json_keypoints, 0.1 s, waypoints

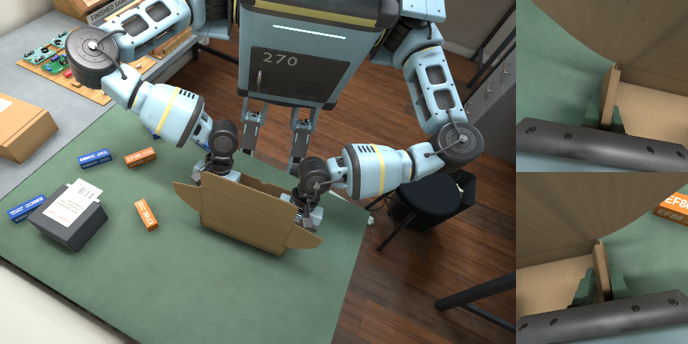R 455 -175 39, 41 -7 -91, -22 -97 -2, 24. L 508 38 22, 40 -10 -91, -24 -97 0, 9. Base. Camera 839 -95 777, -58 4 -82, -10 99 12
{"right": {"points": [405.2, -166.7, 148.3, 459.8, -154.0, 40.0, 450.0, -196.8, 38.9]}, "left": {"points": [459.8, 50.3, 131.2, 504.0, 23.7, 21.8, 511.1, 52.2, 21.7]}, "base": [0.0, 0.0, 0.000]}

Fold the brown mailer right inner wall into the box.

{"right": {"points": [407.0, -169.0, 147.5, 459.6, -164.9, 38.4, 451.6, -197.8, 38.5]}, "left": {"points": [460.9, 57.4, 123.5, 507.0, 32.6, 14.7, 513.3, 58.3, 14.7]}, "base": [0.0, 0.1, 0.000]}
